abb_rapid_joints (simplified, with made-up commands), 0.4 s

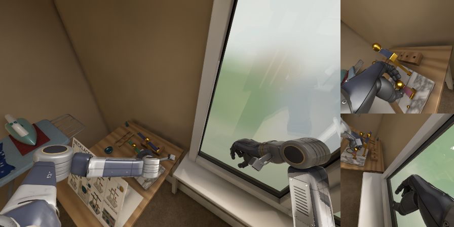R joints 61 34 -48 121 46 -102 -8, 423 -240 1063, 0 0 -100, 91 42 0, 11, tips 15 29 124, 15 65 125, 6 43 74, -10 40 66, -22 39 60. L joints 33 65 -117 95 18 -81 110, 492 150 876, 8 7 -99, -90 -42 -10, 29, tips 15 -25 124, 23 -68 126, 6 -69 126, -10 -41 61, -22 -39 58. Torso joints 671. Base. Head 4 39. Camera 119 6 1543, 77 6 -63, 7 -100 0
T_ROB_R: MoveAbsJ [60.9,34.4,-47.9,120.9,46.5,-102.0,-8.0], v10, fine, tool0;
T_ROB_R: g_MoveTo 10.6;
T_ROB_R: Set_thumb [15.3,28.6,124.1];
T_ROB_R: Set_index [15.3,65.3,125.2];
T_ROB_R: Set_middle [6.3,43.2,74.4];
T_ROB_R: Set_ring [-10.1,40.4,65.9];
T_ROB_R: Set_little [-21.7,39.3,59.7];
T_ROB_L: MoveAbsJ [33.4,65.4,-117.0,95.2,18.0,-80.9,110.2], v10, fine, tool0;
T_ROB_L: g_MoveTo 28.8;
T_ROB_L: Set_thumb [15.0,-24.9,124.5];
T_ROB_L: Set_index [23.1,-68.5,125.6];
T_ROB_L: Set_middle [5.9,-68.9,125.7];
T_ROB_L: Set_ring [-9.6,-41.1,61.5];
T_ROB_L: Set_little [-21.8,-39.0,57.6];
Set_torso [671.2];
Set_base [0.0,0.0,0.0];
Set_head [4.3,39.3];

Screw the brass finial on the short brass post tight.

T_ROB_R: MoveAbsJ [61.1,34.0,-48.1,120.9,46.3,-101.8,-8.3], v10, fine, tool0;
T_ROB_R: Set_thumb [15.4,28.8,124.2];
T_ROB_R: Set_index [15.6,64.6,125.1];
T_ROB_R: Set_middle [6.1,43.4,73.8];
T_ROB_R: Set_little [-21.0,39.3,59.1];
T_ROB_L: MoveAbsJ [15.4,56.9,-95.0,73.1,29.0,-107.9,131.8], v300, fine, tool0;
T_ROB_L: g_MoveTo 28.6;
T_ROB_L: Set_thumb [14.8,-25.2,124.5];
T_ROB_L: Set_index [24.1,-68.5,125.6];
T_ROB_L: Set_middle [6.6,-68.9,125.8];
T_ROB_L: Set_ring [-9.6,-41.1,64.7];
T_ROB_L: Set_little [-20.7,-38.8,59.1];
Set_torso [673.0];
